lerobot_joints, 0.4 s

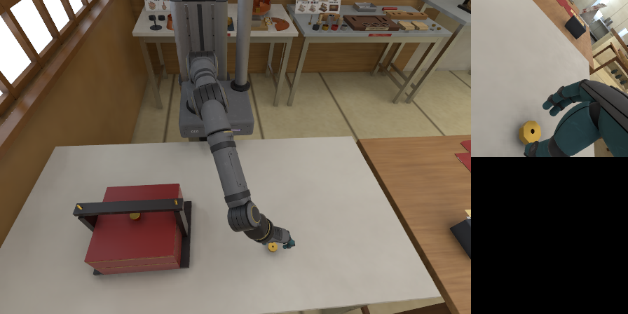R joints -3 73 14 48 29 52 -91, 602 194 43, 0 0 -100, 17 98 0, 48, tips 12 9 105, 21 69 106, 6 70 105. Torso joints 593. Base. Camera 840 23 754, -63 9 -77, 10 99 4
{"j1.pos": -3.1, "j2.pos": 73.0, "j3.pos": 13.6, "j4.pos": 48.4, "j5.pos": 29.2, "j6.pos": 51.7, "j7.pos": -91.0, "grip.pos": 60, "thumb_x.pos": 12.4, "thumb_y.pos": 8.9, "thumb_z.pos": 104.7, "index_x.pos": 20.6, "index_y.pos": 69.4, "index_z.pos": 105.7, "middle_x.pos": 5.9, "middle_y.pos": 70.1, "middle_z.pos": 105.3, "t1.pos": 592.9, "forward.pos": 0.0, "left.pos": 0.0, "turn_left.pos": 0.0}

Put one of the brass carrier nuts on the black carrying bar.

{"j1.pos": -2.8, "j2.pos": 73.4, "j3.pos": 13.7, "j4.pos": 51.9, "j5.pos": 30.7, "j6.pos": 45.6, "j7.pos": -89.7, "grip.pos": 47, "thumb_x.pos": 12.4, "thumb_y.pos": 14.9, "thumb_z.pos": 104.7, "index_x.pos": 19.6, "index_y.pos": 65.4, "index_z.pos": 105.7, "middle_x.pos": 4.9, "middle_y.pos": 65.1, "middle_z.pos": 105.3, "t1.pos": 592.8, "forward.pos": -0.1, "left.pos": 0.1, "turn_left.pos": 0.0}
